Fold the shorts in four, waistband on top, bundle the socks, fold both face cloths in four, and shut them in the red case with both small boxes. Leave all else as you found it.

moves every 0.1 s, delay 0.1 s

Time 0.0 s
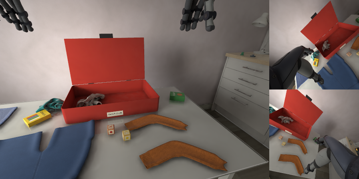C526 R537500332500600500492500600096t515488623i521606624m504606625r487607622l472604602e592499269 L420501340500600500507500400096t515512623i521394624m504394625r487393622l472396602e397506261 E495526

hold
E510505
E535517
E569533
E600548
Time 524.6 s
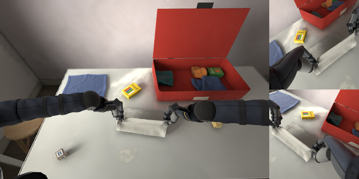C550 R539644315469591473491525596000t516543622i521558625m505555624r487553622l473555609e621556275 L483647322526590465467475409000t513463625i517450625m504450627r487453622l472451610e387584289 E508550

R503506522493498500500e487496515 L502505517494498502500
R503507521493498500500e489503512 L502506516493498502500
R503508521493498500500e488507512 L502507516493498502500e513500512
R502509520494498500500 L502507516494498502500
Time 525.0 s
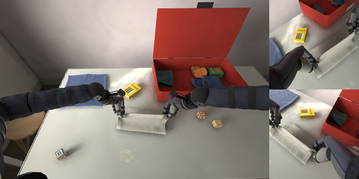C550 R540646324470588463487535593000t516543622i521558625m505555624r487553622l473555609e615554281 L484649329524587457470465411000t513463625i517450625m504450627r487453622l472451610e393584294 E508550

R502511520494498500500 L502508516495498502500
R502513517494498500500 L501510514495498502500
R502513515495498500500 L501510512495498502500
R501514511496498500500 L501511509496499501500
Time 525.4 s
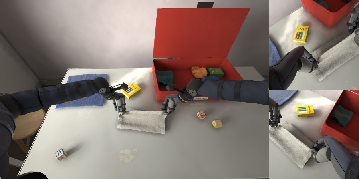C550 R541651332471584453485544588000t516543622i521558625m505555624r487553622l473555609e610559286 L485653335524584450474456414000t513463625i517450625m504450627r487453622l472451610e398585298 E508550

R501514508 L500510506497499501500
R501512506499499499500 L500509504
R501511504499499499500 L500508503499500501500
R500509502499500500500 L500507502
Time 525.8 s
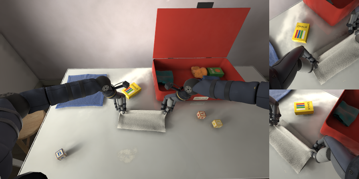C550 R541656336473582449483548586000t516543622i521557625m505555624r487553622l473555609e605564288 L485657338523581447476452416000t513463625i517450625m504450627r487453622l472451610e402587300 E508550

R501507501499500500500 L500505501499500500500
hold
hold
hold
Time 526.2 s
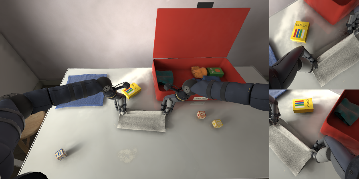C550 R541659337473581448483549585000t516543622i521557625m505555624r487553622l473555609e604567289 L485659339523581446475451416000t513463625i517450625m504451627r487453622l472451610e403588300 E508550

R500500499501501500500 L500500502
R500500499502503501500 L500500505501502501500
R501501499502502501500e503495498 L501500506
R501501499502501500500i499488496 L501501505500501500500
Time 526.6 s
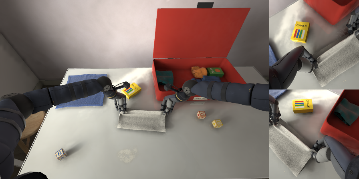C550 R541659337472582450484548586000t516543622i521557625m505555624r487553622l473555609e605566289 L485659340522581446475451416000t513463625i517450625m504451627r487453622l472451610e404588301 E508550

R500500499502500499500t501510496i499491497m500499500r500502500l499502500 Lt504480492i503510496m501505496r500497500l500498500
R499499499503500500500t500498500i499498499m499503501r500506500l499506500 L500500500t503489496i503505498m500500497r500495500l500495500
R500498498503500500500t499489502i500505500m499507501r500508500l500507500 L500498499t502504499i503489501m500489498r500488500l499485501
R501498498502500500500i500504500r500507500l500507500 L500498498t501500500i500496500m500495499r500494500l500495500
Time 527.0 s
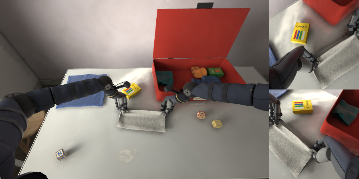C550 R541660336471583453485545588000t516542622i521558625m504556624r487555622l472557609e605565288 L486660341522581446474451417000t514462625i521449626m504449626r487450622l472449609e405589301 E508550

R500498498502500500500t499486502i500508501m500507501r500508500l500508500 L500498498t500509500i500488499m500488500r500489500l500492499
R499499498502500500500t500494500i500504500m500503500r500505500l500505500 L500499498t500504500i500496499m500496500r500496500l501497499
R499499499502500500500t500494500i500505500m500505500r500506500l500506500 L499499499t500509500i500490500m500491500r500490500l499490500
R500499500503500500500t500498500i500502500m500503500r500503500l500503500 L500499500t500503500i500497500m500498500r500496500l500495500
